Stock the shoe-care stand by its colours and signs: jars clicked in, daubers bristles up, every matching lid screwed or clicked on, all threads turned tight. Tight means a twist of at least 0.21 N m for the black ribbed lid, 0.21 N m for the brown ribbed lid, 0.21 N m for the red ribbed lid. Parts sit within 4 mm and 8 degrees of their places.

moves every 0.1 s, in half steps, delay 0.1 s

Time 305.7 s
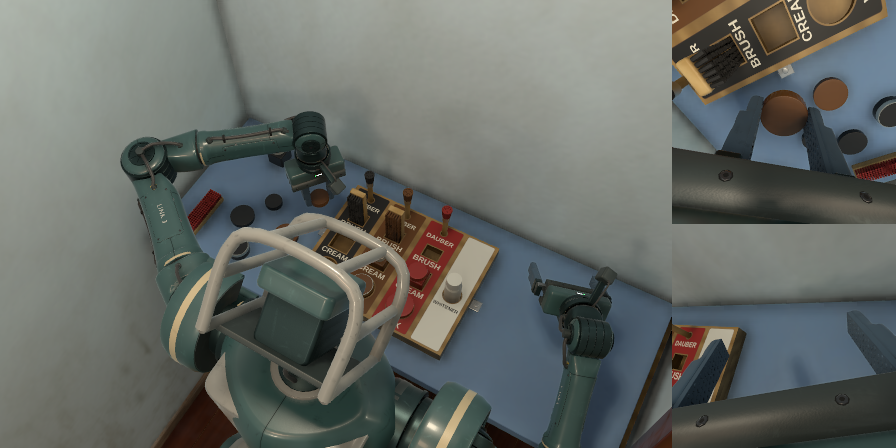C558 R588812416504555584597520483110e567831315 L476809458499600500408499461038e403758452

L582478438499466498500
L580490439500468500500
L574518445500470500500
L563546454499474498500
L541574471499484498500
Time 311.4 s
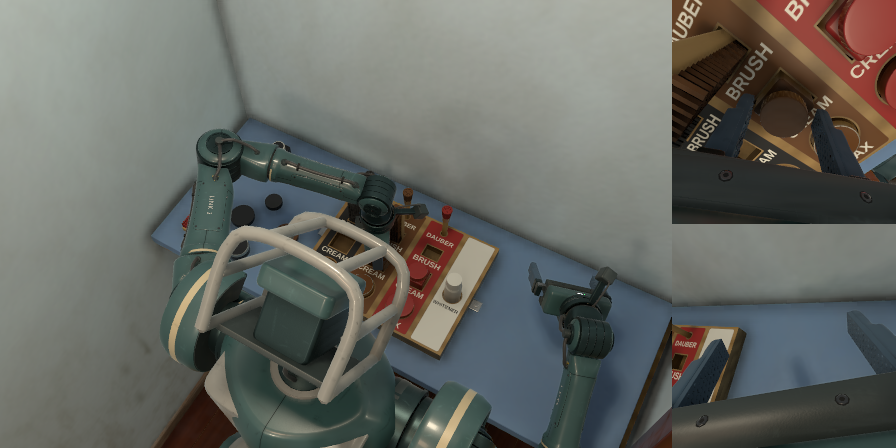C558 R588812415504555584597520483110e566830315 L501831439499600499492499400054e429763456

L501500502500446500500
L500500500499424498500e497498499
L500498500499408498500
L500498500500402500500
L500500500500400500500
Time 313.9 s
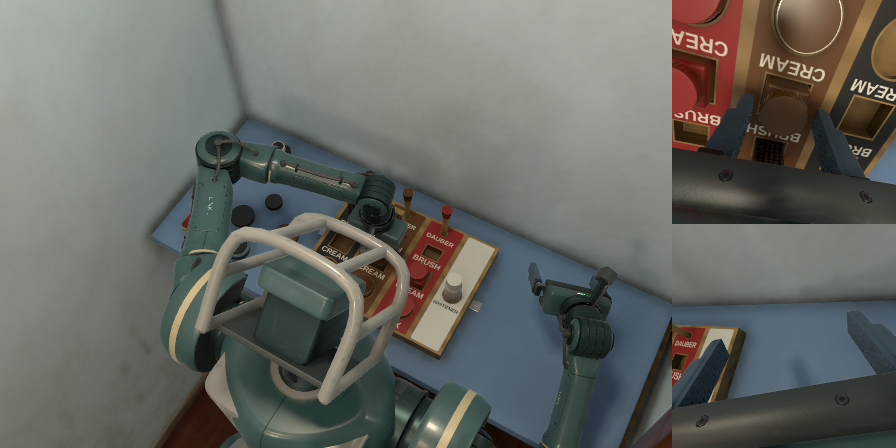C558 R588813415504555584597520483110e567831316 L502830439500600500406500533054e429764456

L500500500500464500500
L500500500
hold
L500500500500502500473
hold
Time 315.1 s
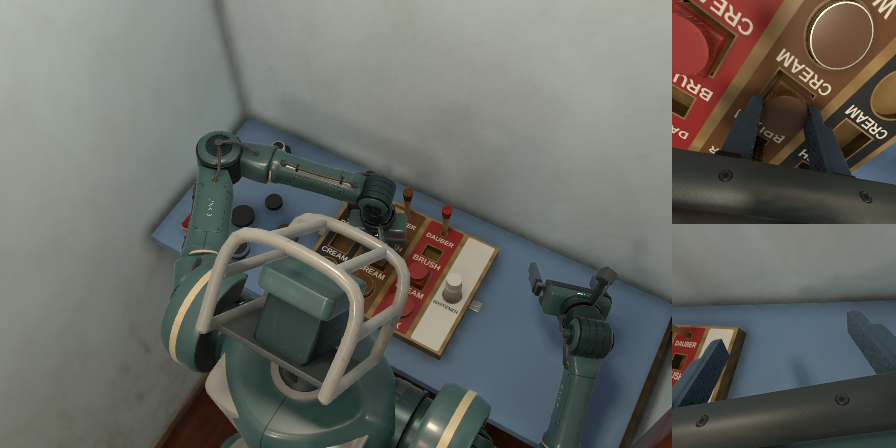C558 R588813415504555584597520483110e567831316 L502830439500600500401500512039e429765456

L500500500500556500500e500494500
L500500500500580500500
L500500500500594500500
L500500500500600500500
L500500500500604500500e502494499
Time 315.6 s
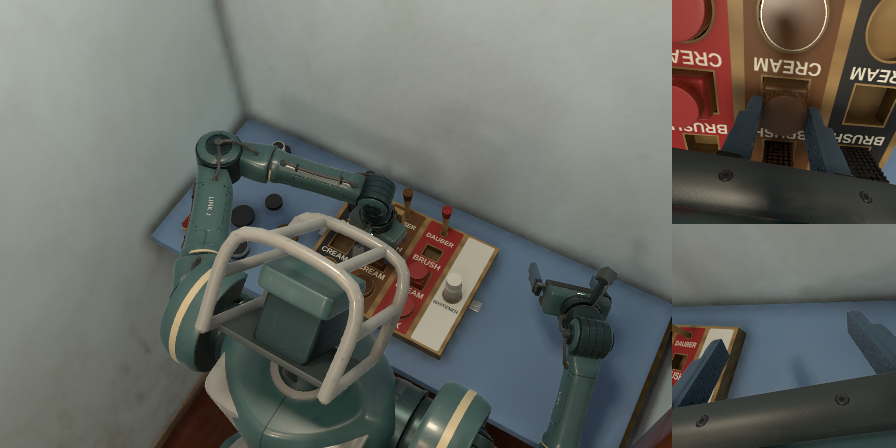C558 R588813416504555584597520483110e567831315 L502830439500600500436500577039e429765456

L500502500500604500500
L500502500500602500500
L500502500500602500500
L500502500500604500500e500498500
L500502500500604500500
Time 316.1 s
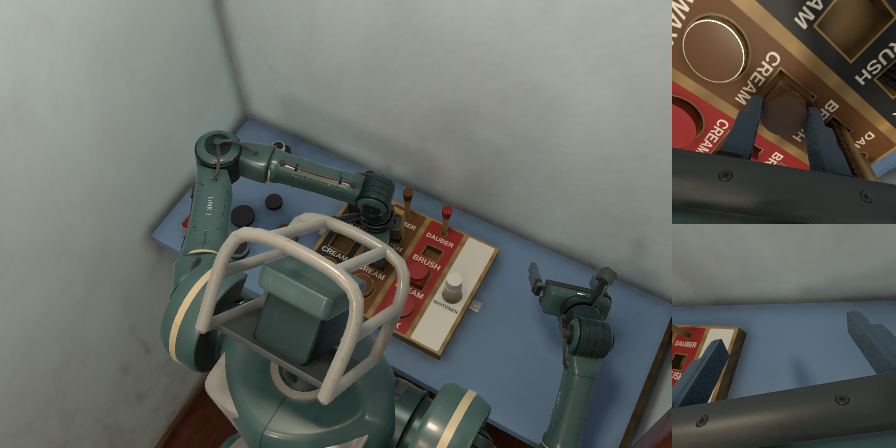C558 R588812415504555584597520483110e567831315 L502830439501600499528500596039e428764456

L500502500500604500500
L500502500500604500500e502498499
L500502500500604500500
L500502500500604500500
L500502500500604500500e500498500
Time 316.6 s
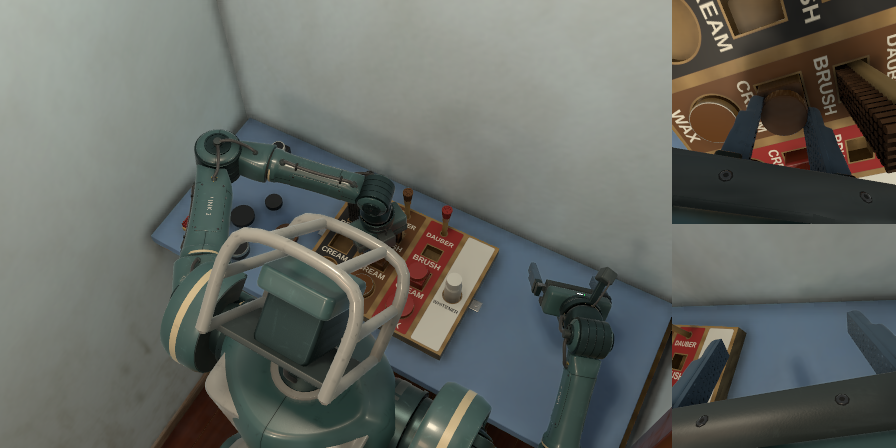C558 R588813415504555584597520483110e567831315 L502831439501600498595500533039e428764456

L500502500500612500500
L501502497500618500500
L500502496502616499500e504498500
L500502496500614500500
L500502500500598500500
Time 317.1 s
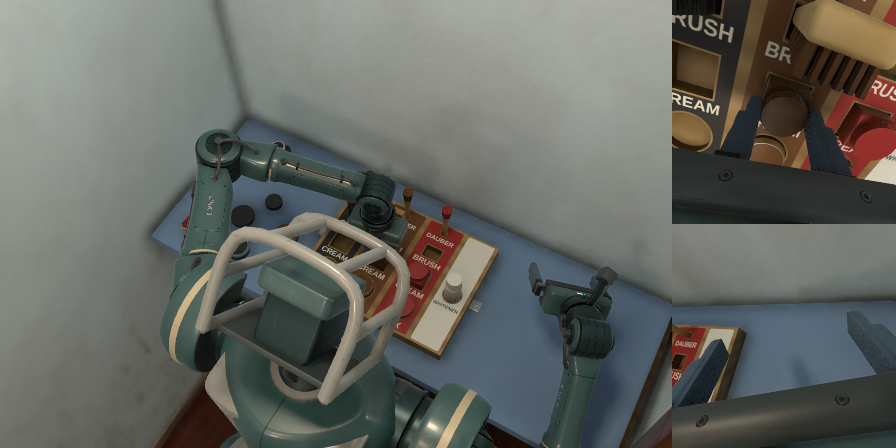C558 R588812415504555584597520483110e567831315 L502831439500600499586499449039e429763456

L500502500499580498500
L500502500499550498500
L500502500500524500500
hold
hold
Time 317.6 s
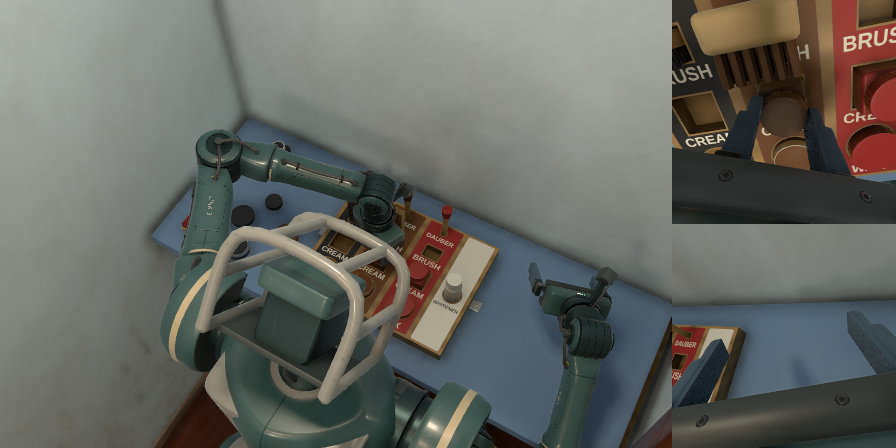C558 R588813415504555584597520483110e566831315 L502831439500600498557498418039e429764456

L500502500500508500516
hold
L500502500
hold
hold
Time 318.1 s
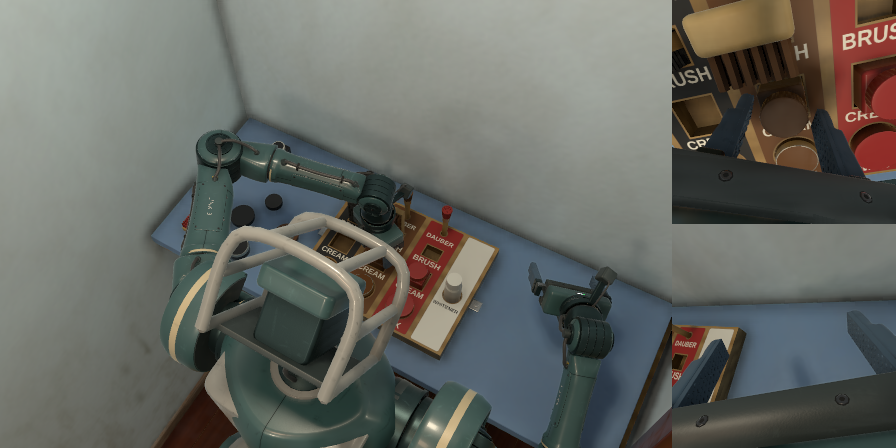C558 R588813415504555584597520483110e566831315 L502831439500600498555498416055e429764456

hold
L498480501
L492464502
L470466512502492499500e466474497
L442476524500484500522
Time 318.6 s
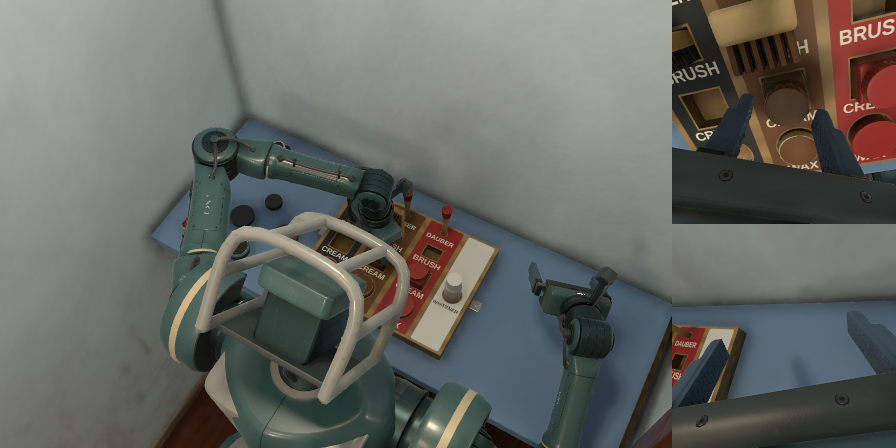C558 R588813415504555584597520483110e567831315 L499826440500600499556499417055e425760456

L419488533500480500500
L408498537500476500500
L402506539500474500500
L402510539500476500500
L404512538501476502500e409506462
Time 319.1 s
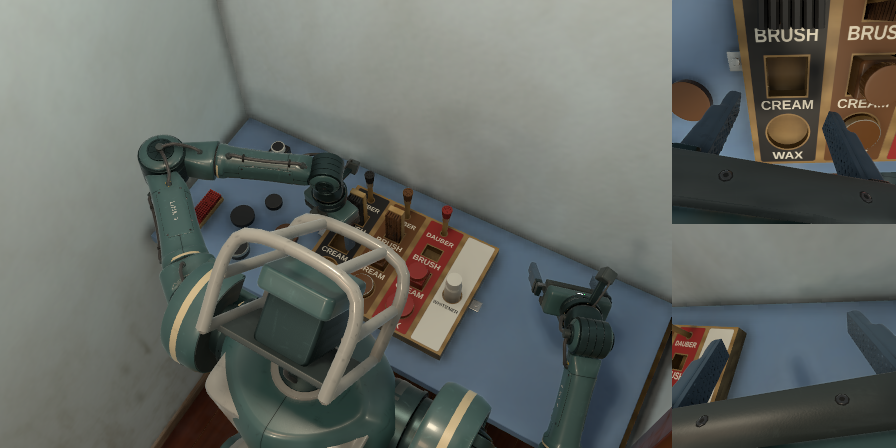C558 R588812415504555584597520483110e567831316 L474825450501600499573498432077e398762450

L404516538499476503500e416506458
L410526536500476500500e423508454
L418538534500478500500
L445542522501486502500
L471540510501494502500
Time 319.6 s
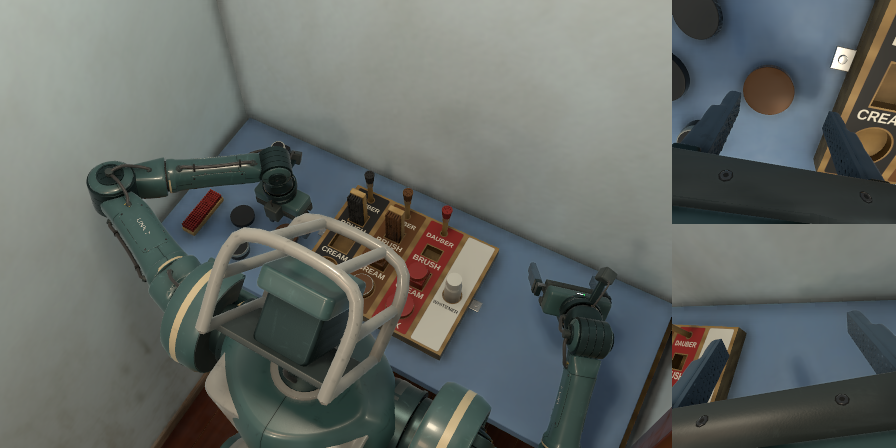C558 R588812415504555584597520483110e567831316 L452833459501600499585499448077e380764439

L490524503
L498506501
hold
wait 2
L501514502
L501528502
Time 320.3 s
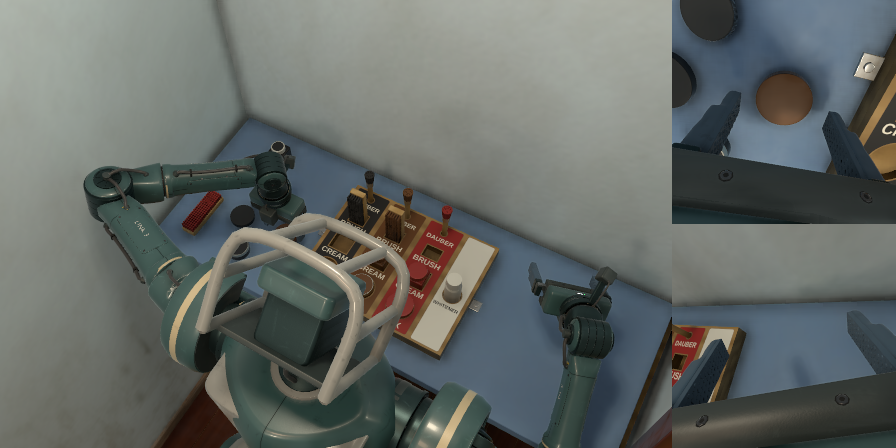C558 R588812415504555584597520483110e567831316 L450837460501600499586499448077e379765439

L500532500
L500526500
L500514500
L500504500
hold
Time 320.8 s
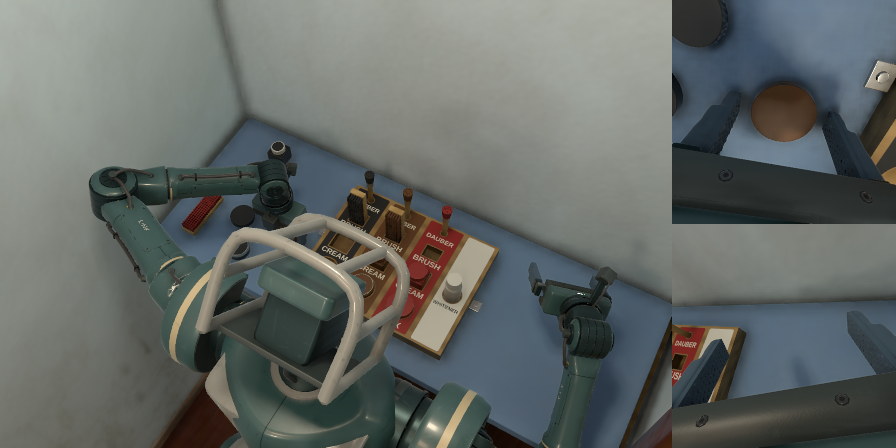C558 R588813415504555584597520483110e567831316 L450843460501600499586499448077e380767440

L500500500500500500467
hold
hold
hold
hold
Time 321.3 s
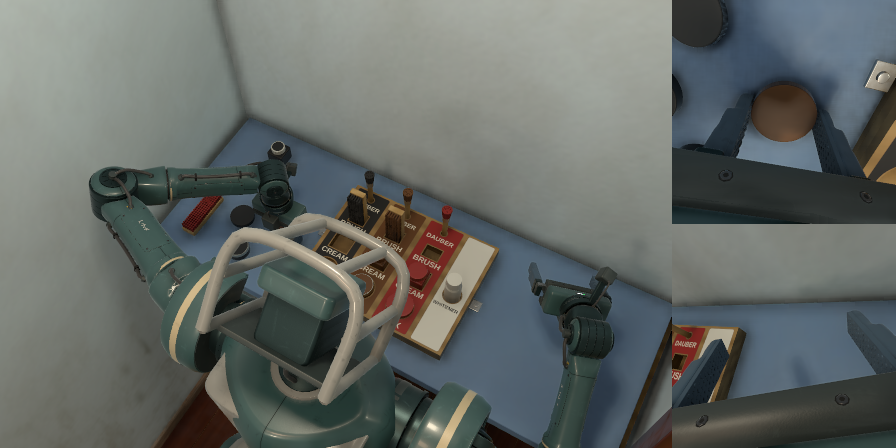C558 R588813415504555584597520483110e567831316 L450843460501600499586499448055e380767440

hold
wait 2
L503480498500498500500
L511460491500496500500
L531454474500488500500
L552456454498480501500
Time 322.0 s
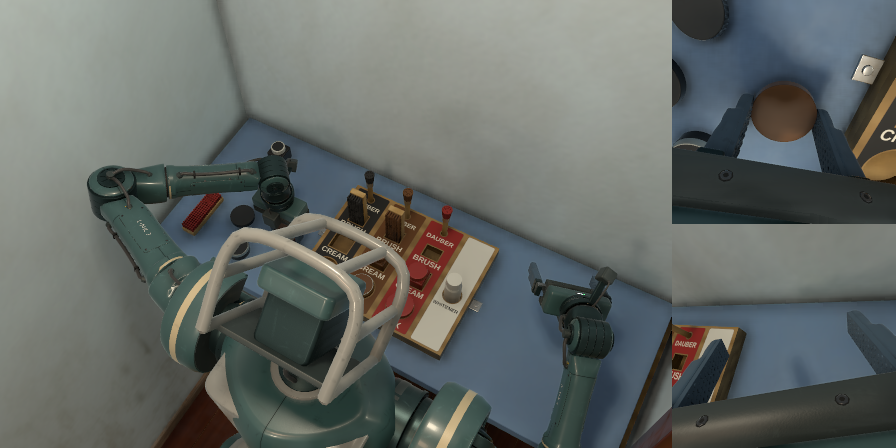C558 R588812415504555584597520483110e567831316 L454836457501600499588499452055e381765440

L566464443498478501500
L570476438500476500500e562486537
L572486437500474500500
L572488437499474498500
L571490436499474498500
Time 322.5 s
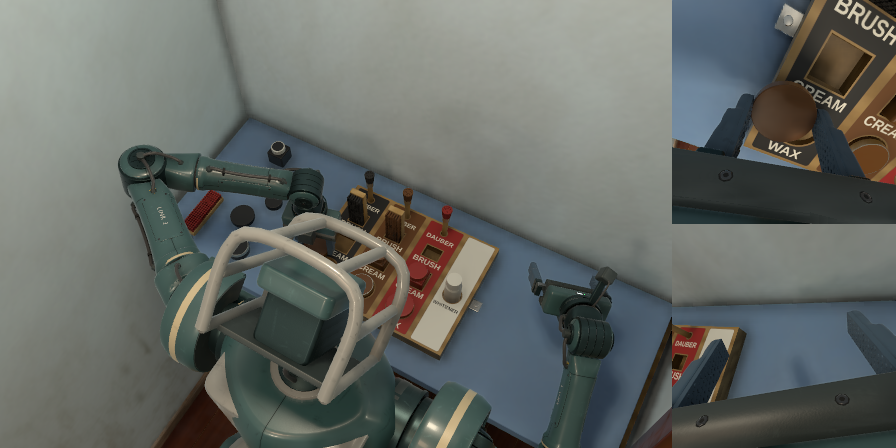C558 R588813416504555584597520483110e567831315 L473829440500600499597500474055e398763450

L572492437500472500500
L570498438500474500500e596496523
L568504442499476498500e592494517
L549512458499482498500e566504509
L528518473500488500500
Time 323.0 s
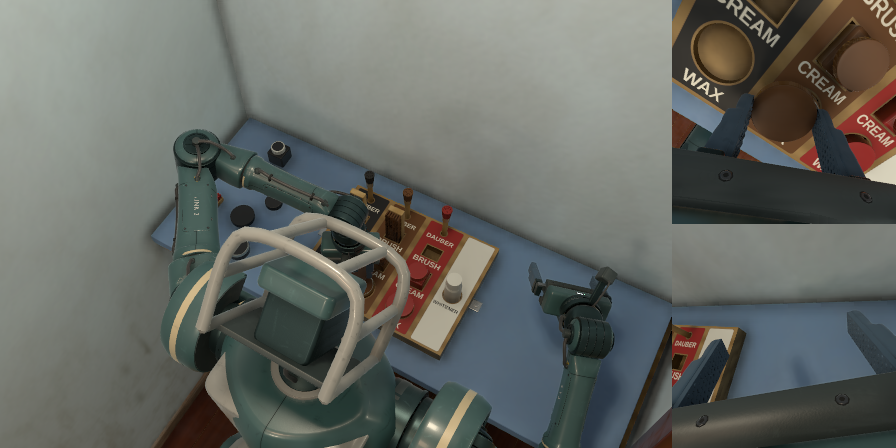C558 R588813415504555584597520483110e567831316 L490829424500600499600500496055e422763456

L512514488
hold
hold
hold
L500510500
